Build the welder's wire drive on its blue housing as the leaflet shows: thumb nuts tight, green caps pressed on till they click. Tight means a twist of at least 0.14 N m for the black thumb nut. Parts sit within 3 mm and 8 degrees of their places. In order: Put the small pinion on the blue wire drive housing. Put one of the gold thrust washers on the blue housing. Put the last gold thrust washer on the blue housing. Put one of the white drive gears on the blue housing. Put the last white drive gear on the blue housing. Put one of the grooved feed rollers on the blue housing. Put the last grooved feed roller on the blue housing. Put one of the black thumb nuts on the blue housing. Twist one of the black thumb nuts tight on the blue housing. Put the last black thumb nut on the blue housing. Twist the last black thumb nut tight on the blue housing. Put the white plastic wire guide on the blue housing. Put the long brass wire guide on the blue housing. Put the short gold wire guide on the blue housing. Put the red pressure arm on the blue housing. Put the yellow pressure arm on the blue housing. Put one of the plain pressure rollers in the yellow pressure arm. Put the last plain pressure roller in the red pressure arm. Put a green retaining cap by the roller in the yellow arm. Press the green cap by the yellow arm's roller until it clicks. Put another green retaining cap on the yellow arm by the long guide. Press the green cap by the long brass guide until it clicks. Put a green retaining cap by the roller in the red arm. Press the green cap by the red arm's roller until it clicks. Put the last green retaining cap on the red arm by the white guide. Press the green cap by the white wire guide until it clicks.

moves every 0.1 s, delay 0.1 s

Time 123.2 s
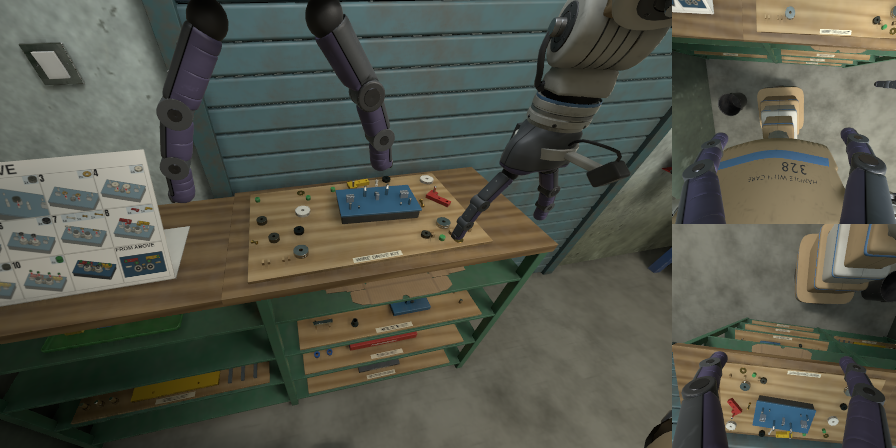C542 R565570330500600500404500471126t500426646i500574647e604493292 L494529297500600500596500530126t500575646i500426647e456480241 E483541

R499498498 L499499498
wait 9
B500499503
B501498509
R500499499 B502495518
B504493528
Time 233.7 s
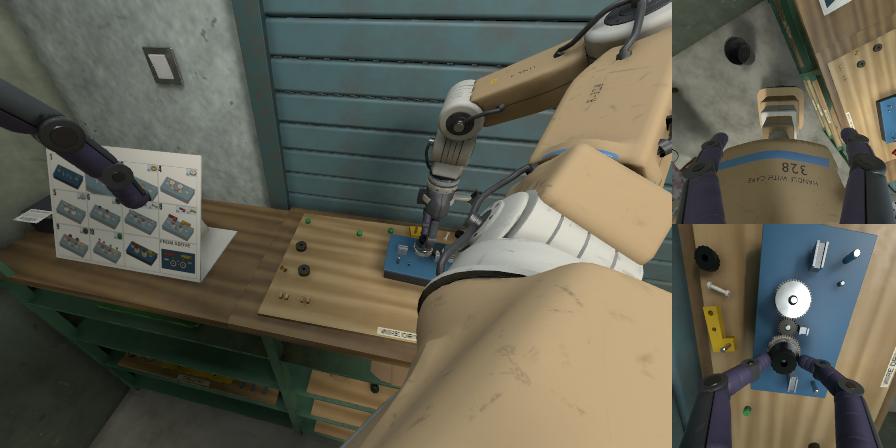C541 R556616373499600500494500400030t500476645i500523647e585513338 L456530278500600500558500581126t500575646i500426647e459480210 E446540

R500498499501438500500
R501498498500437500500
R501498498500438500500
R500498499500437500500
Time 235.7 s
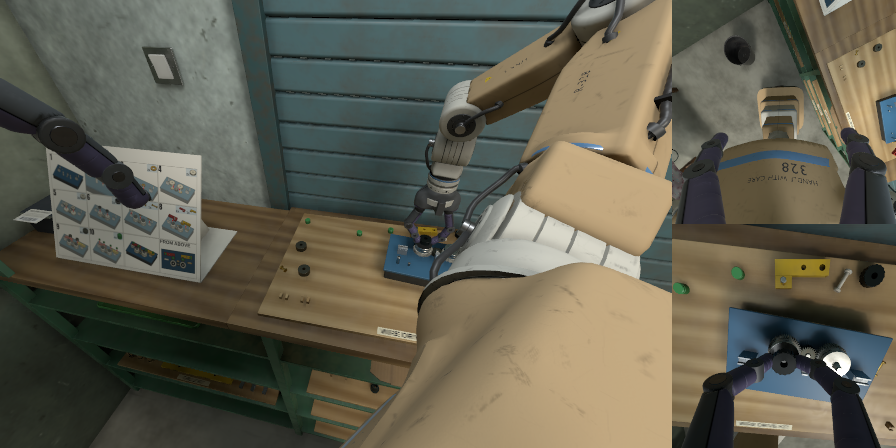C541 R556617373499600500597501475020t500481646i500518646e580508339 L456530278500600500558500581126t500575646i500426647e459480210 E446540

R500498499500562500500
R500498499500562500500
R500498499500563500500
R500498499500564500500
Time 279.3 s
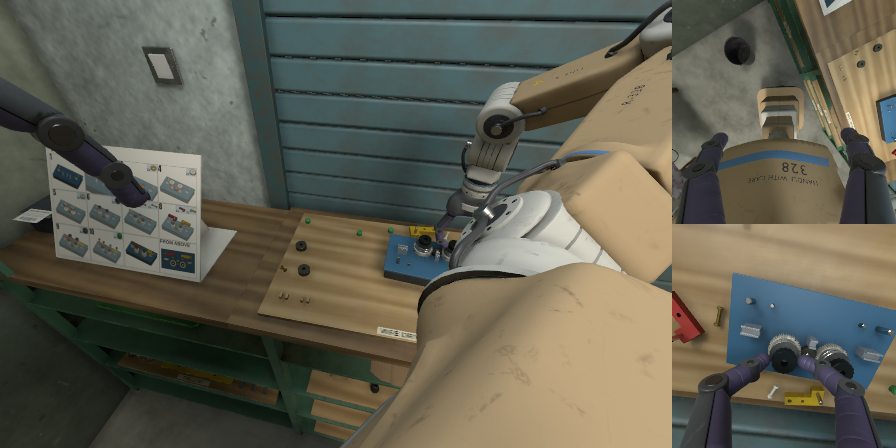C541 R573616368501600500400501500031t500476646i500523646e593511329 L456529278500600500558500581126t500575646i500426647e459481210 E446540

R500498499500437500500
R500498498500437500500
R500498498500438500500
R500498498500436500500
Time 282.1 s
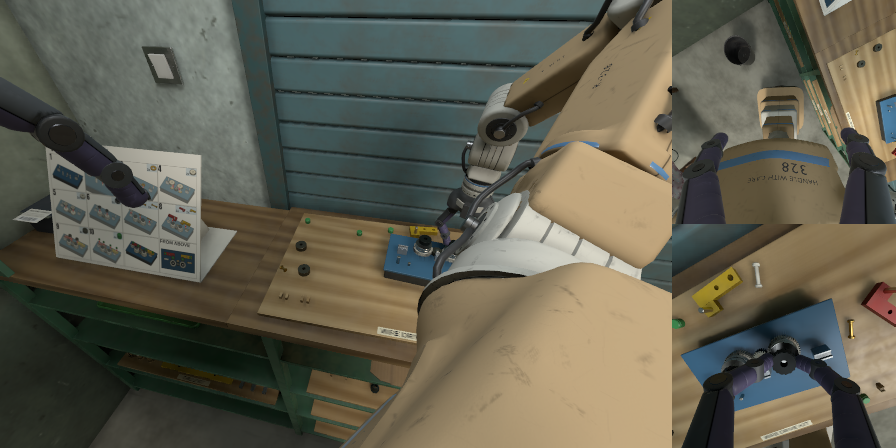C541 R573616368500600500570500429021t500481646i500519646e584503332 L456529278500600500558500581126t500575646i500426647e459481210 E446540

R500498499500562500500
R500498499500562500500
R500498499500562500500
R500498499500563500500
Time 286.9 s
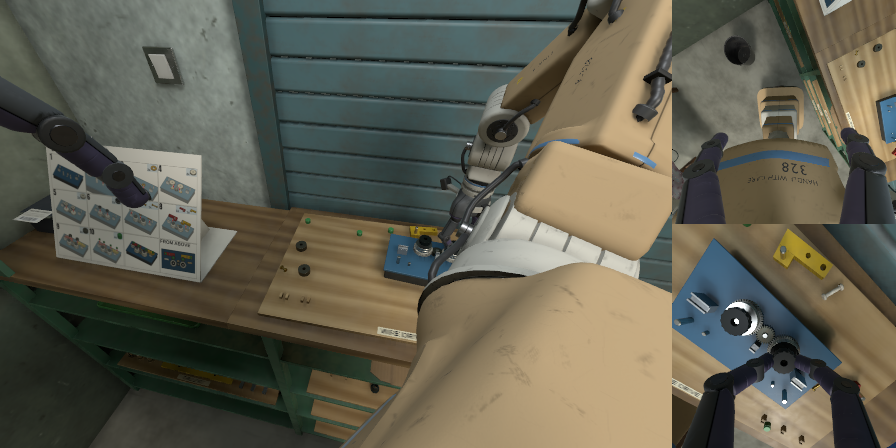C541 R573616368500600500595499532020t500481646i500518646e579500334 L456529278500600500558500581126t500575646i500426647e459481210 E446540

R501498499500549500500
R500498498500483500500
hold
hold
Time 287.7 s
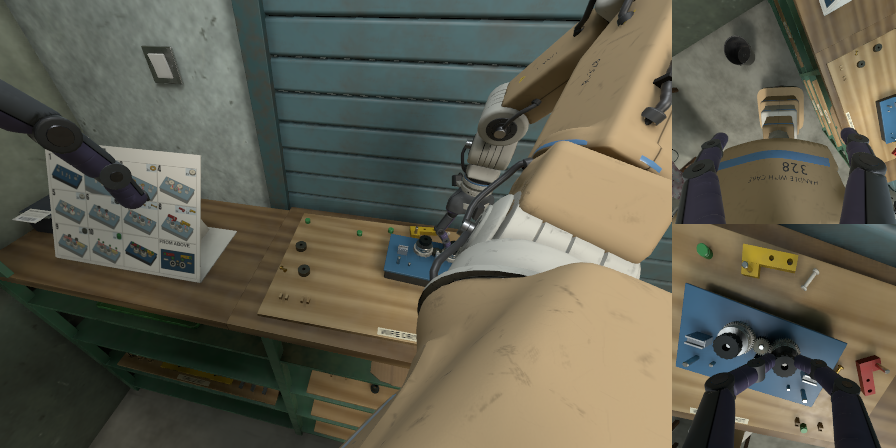C541 R573616369500600501600500504019t500483646i500518646e580501332 L456529277500600500558500581126t500575646i500426647e459480209 E446540

R501499494499526501500i500477491
R500499494499521500500t500516493
R499499493499513500500i500478491
R499499493
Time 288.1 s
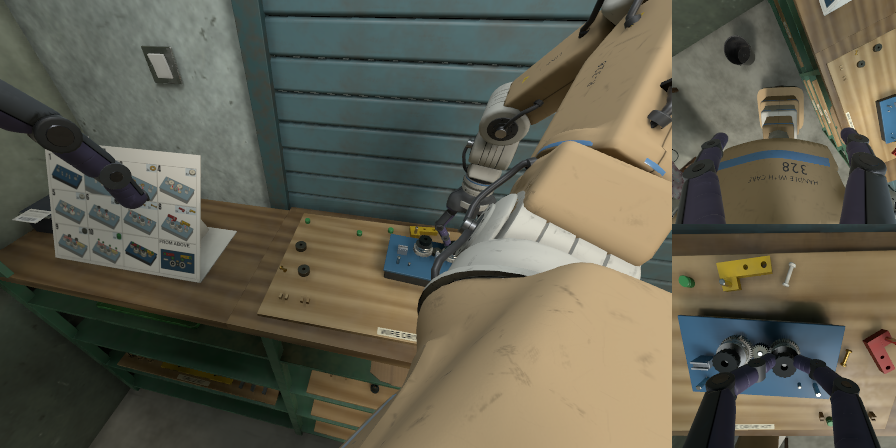C541 R573616369500600500596500471018t500483646i500518646e582502332 L456529278500600500558500581126t500575646i500426647e459480209 E446540

hold
hold
R500498498500500500500
hold
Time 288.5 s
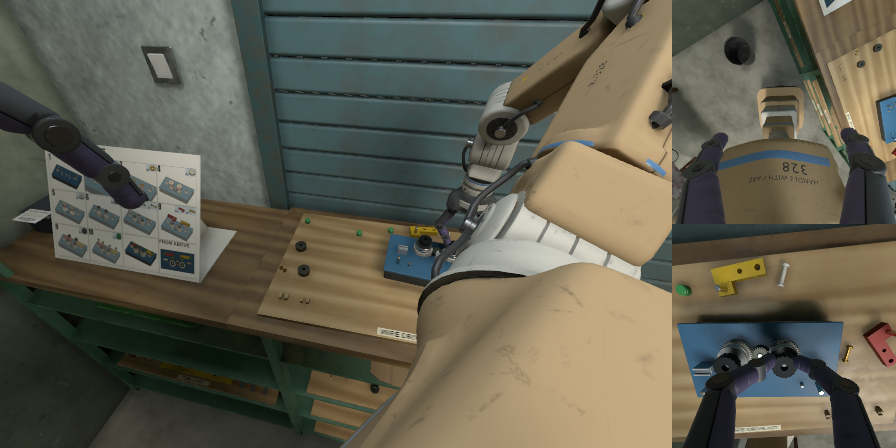C541 R573616369500600501595500467018t500483646i500518646e582502332 L456529277500600500558500581126t500575646i500426647e459480209 E446540

hold
hold
R500498499500500500500
hold
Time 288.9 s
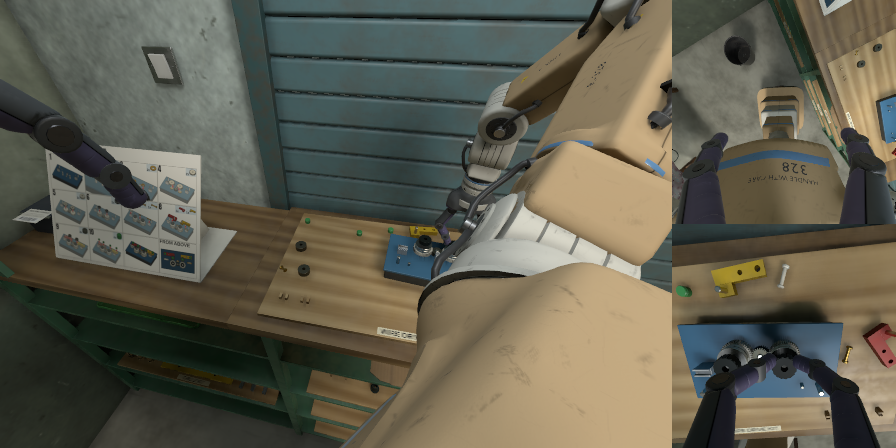C541 R573616370500600501594500467017t500483646i500517646e582502332 L456529278500600500558500581126t500575646i500426647e459480209 E446540

R500498498
hold
Rt500511496i500485494
Rt500503499i500495499
Rt500499500i500501500
Rt500497500i500503500
Rt500494500i500505500
Rt500493500i500506500
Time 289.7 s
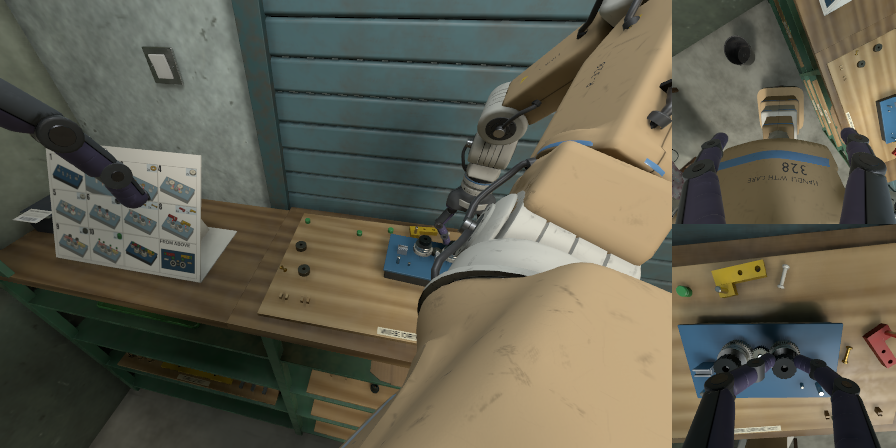C541 R573616370500600501595500467021t500481646i500519646e582502333 L456529278500600500558500581126t500575646i500426647e459480210 E446540

Rt500495500i500506500
Ri500502500
R500497499
R500488496499500500500
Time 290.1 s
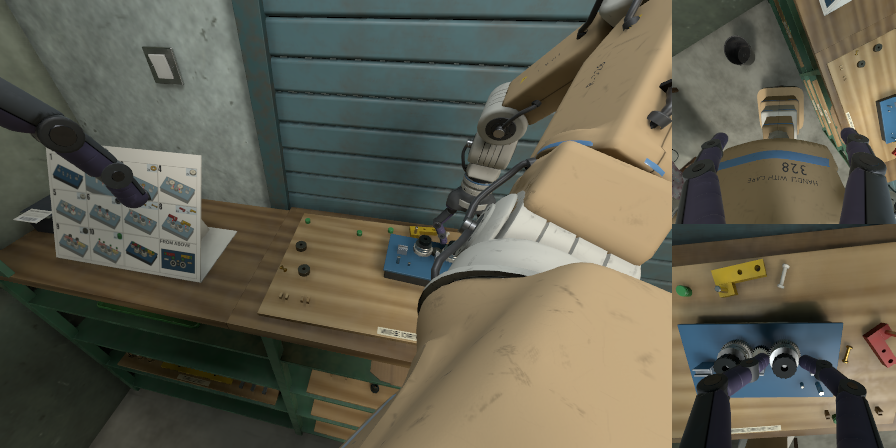C541 R573616370500600501595500467033t500475646i500525646e582502333 L456530278500600500558500581126t500575646i500426647e459481210 E446540

R500481496498504500500t500498500i500502500
R502483505499517501500
R506490516500530500500t500498500
R508496522500538500500
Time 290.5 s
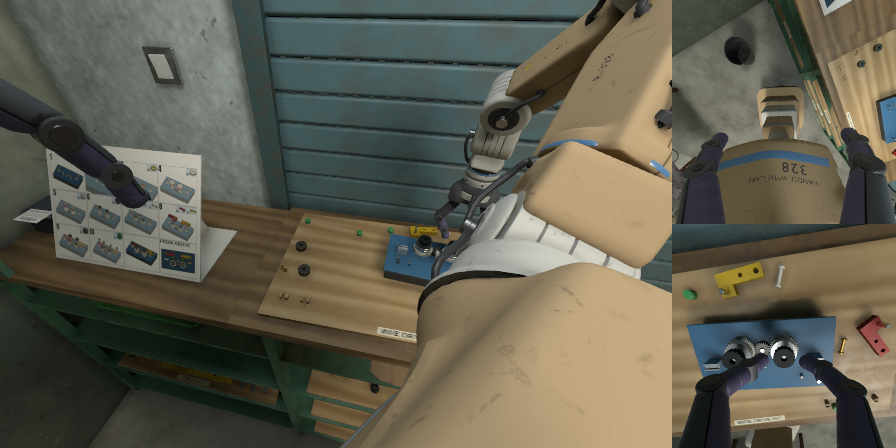C541 R573611370500600499591500458035t500474646i500526646e581499331 L456530278500600500558500581126t500575646i500426647e459481210 E446540

R508501521500541500500
R507504518500541500500
R507506516500541499500
R506508515500540499500
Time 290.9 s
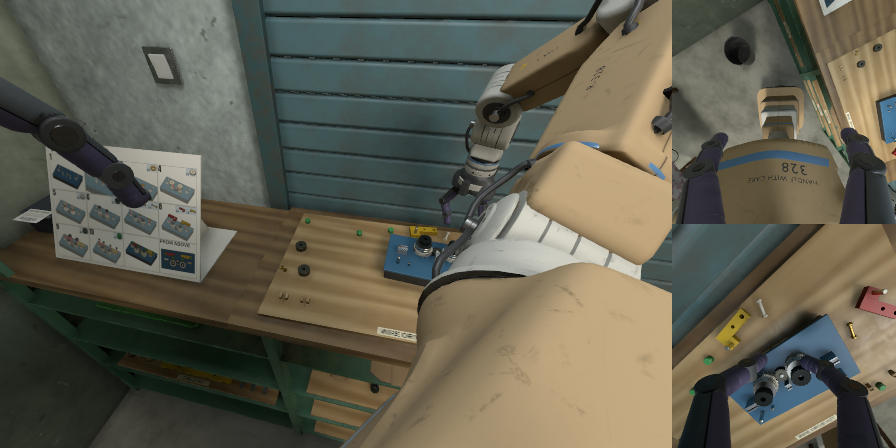C541 R576611379499600499554500416037t500473646i500527646e583505334 L456530278500600500558500581126t500575646i500426647e459481210 E446540

R506510515500541499500
R506511515500542499500
R506512515500541499500
R506514516501539499500
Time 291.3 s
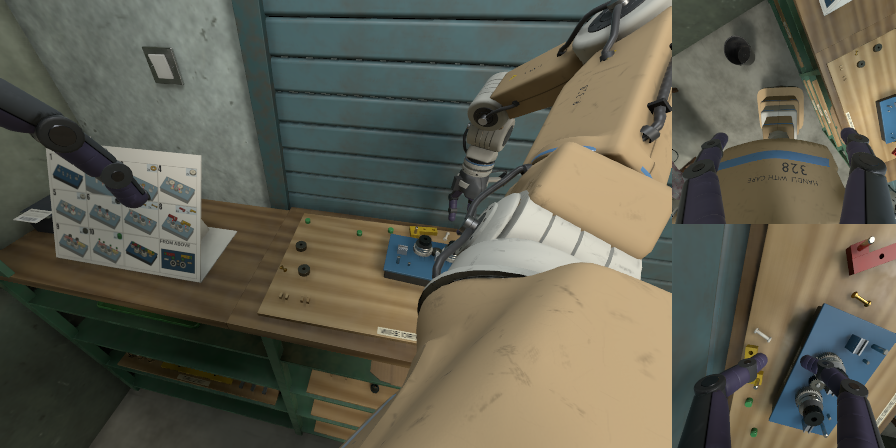C541 R579616386500600498497498400037t500473646i500527646e584513340 L456529278500600500558500581126t500575646i500426647e459480210 E446540

R506514515501535499500
R505511511501525500500
R503507506501515500500
R501503501
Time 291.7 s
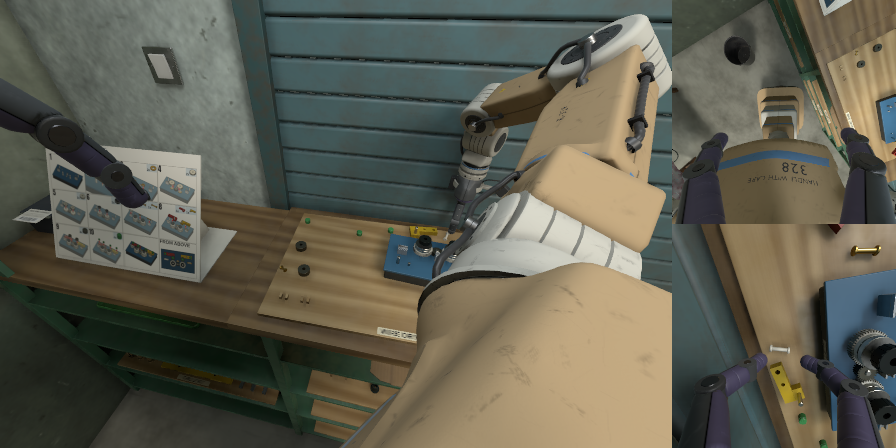C541 R581622393499600499451499413037t500473646i500527646e584523344 L456529278500600500558500581126t500575646i500426647e459480210 E446540

R500500499500502500500
hold
hold
hold
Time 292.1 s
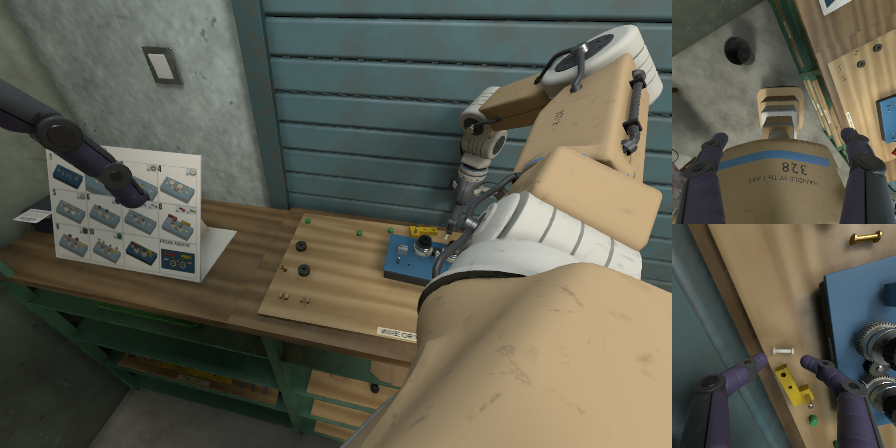C541 R581623394499600499446499416037t500473646i500527646e584524345 L456529278500600500558500581126t500575646i500426647e459480210 E446540

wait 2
R498507500501499499500
R496515501502499499500
R497518500
R499515499
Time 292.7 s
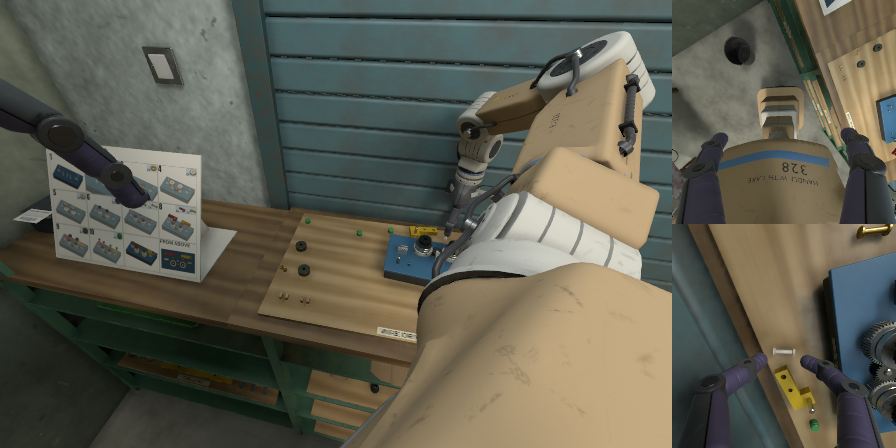C541 R581627394500600500446500416037t500473646i500527646e583527346 L456529278500600500558500581126t500575646i500426647e459480210 E446540

R500511498
R500506498t500505500i500496500
R500503498
Rt500505500i500496500
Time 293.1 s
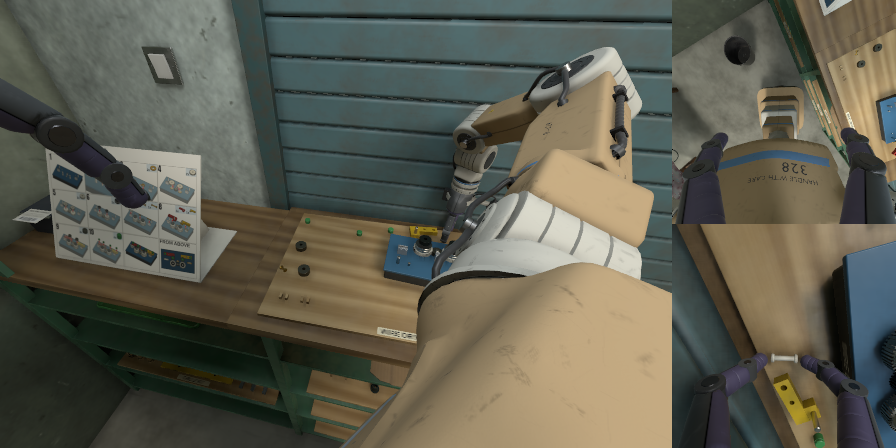C541 R580632395500600500446500416036t500474646i500526646e583530347 L456529278500600500558500581126t500575646i500426647e459480210 E446540

Rt500505500i500496500
Rt500501500i500500501
Rt500503499i500495499
Rt500506498i500490497
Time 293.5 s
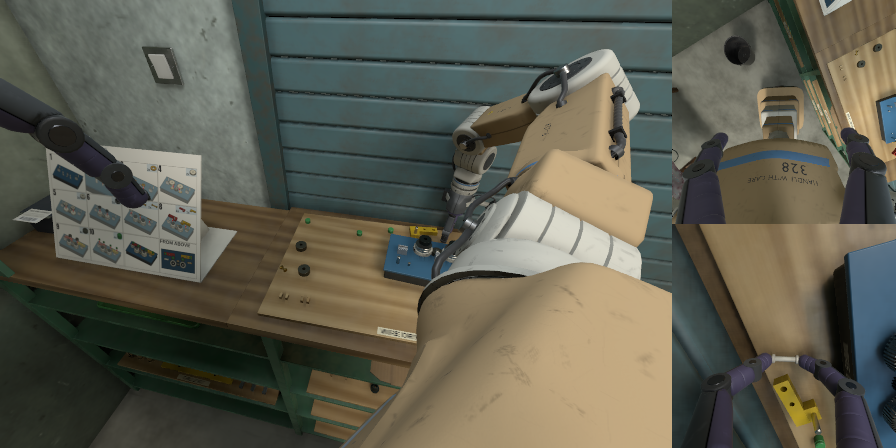C541 R580632395500600500446500416030t500478646i500524647e583530347 L456529278500600500558500581126t500575646i500426647e459480210 E446540

Rt500508497i500486496
Ri500487496
Rt500508497i500487496
hold
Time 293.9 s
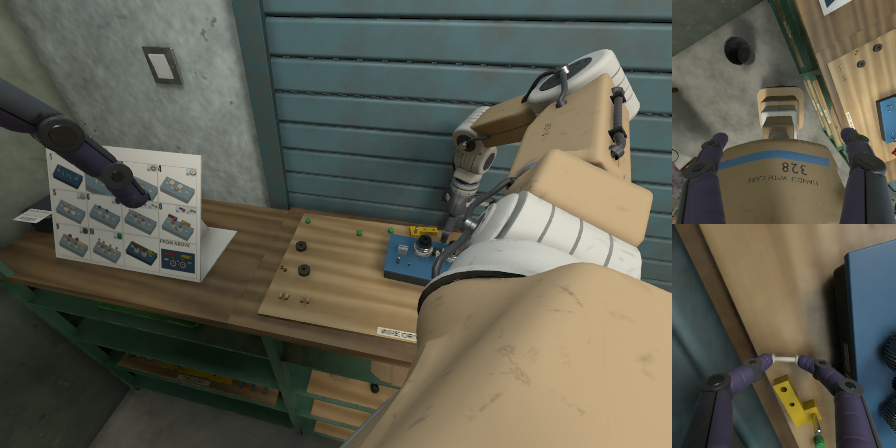C541 R580632395500600500446500416027t500479645i500523646e583530347 L456530278500600500558500581126t500575646i500426647e459480210 E446540

hold
R501496498t500508498
R501493498
R500490498
R499487497500499500500
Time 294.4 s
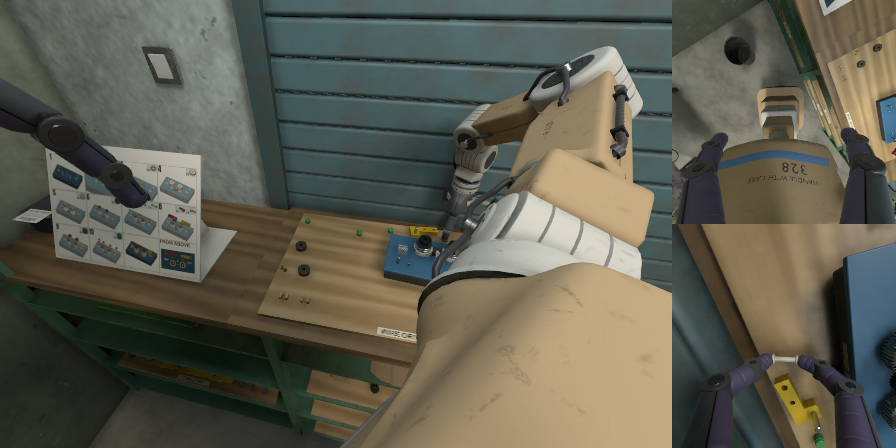C541 R580631395500600501446501416027t500479646i500523646e583530347 L456529278500600500558500581126t500575646i500426647e459480210 E446540

R500481493500494499500
R501474488499486498500
R501472480498473497500
R501472474498461496500
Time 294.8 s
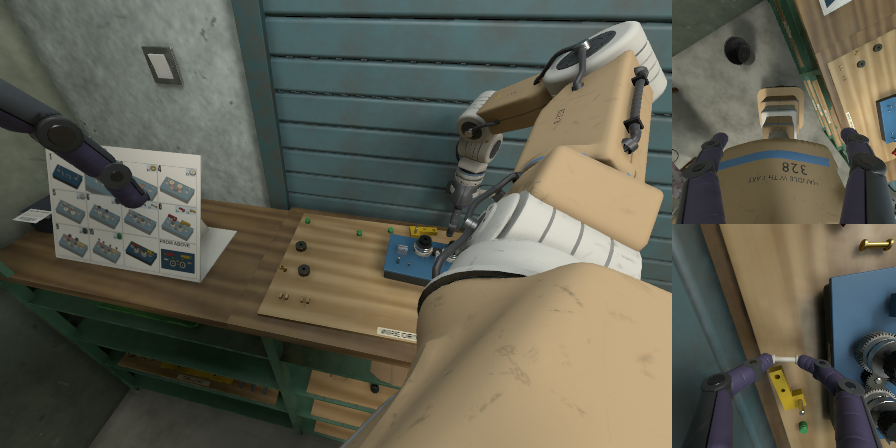C541 R580623392502600500459501409027t500479646i500523646e584523344 L456529278500600500558500581126t500575646i500426647e459480210 E446540

R501475473499456495500
R501477474500455495500
R502479474500454495500
R502482474500454495500
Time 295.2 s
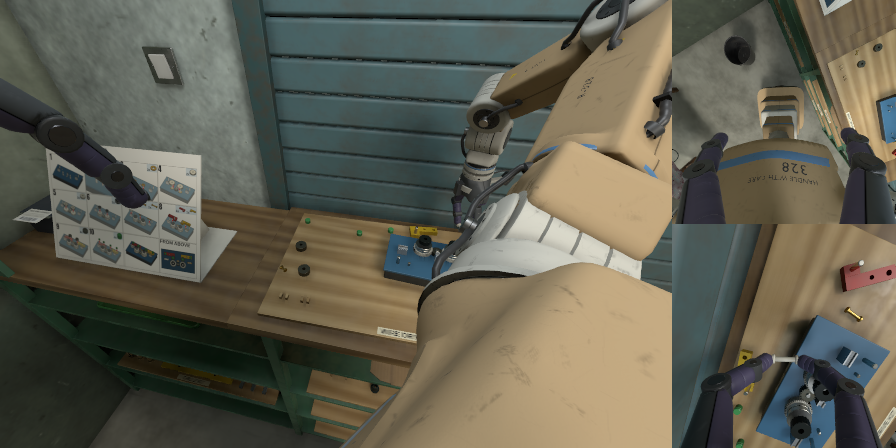C541 R581614382509600503520501402027t500479646i500523646e583509337 L456529278500600500558500581126t500575646i500426647e459480210 E446540

R502488472501454495500
R502494469502455496500
R503497465503455497500e512486470
R503499463504457498500
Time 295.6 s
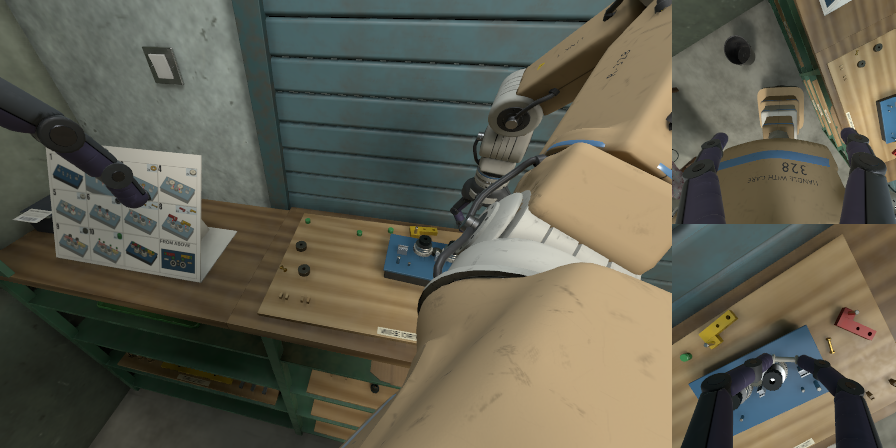C541 R582610370511599513576500435027t500479646i500523646e583498328 L456530278500600500558500581126t500575646i500426647e459481210 E446540

R503507470503468499500
R502515480502479499500
R501516490500490499500
R500512496500497500500
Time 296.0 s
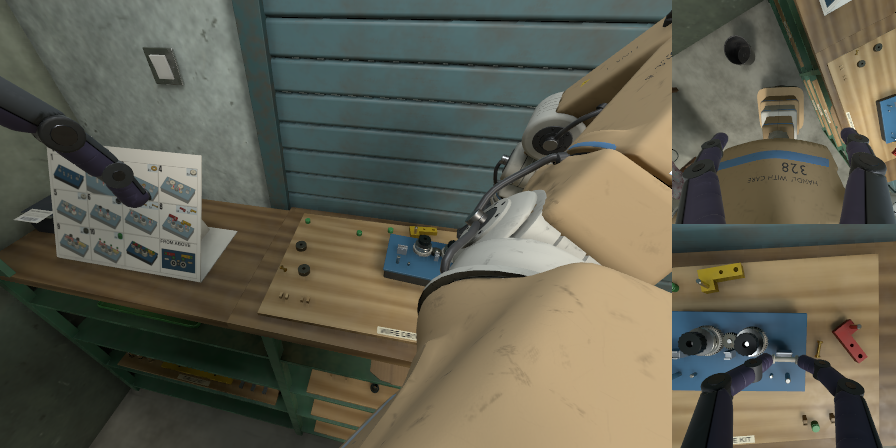C541 R583614360506598521596500471027t500479646i500523646e589497319 L456530278500600500558500581126t500575646i500426647e459481211 E446540

R500506498
R500501498
hold
hold
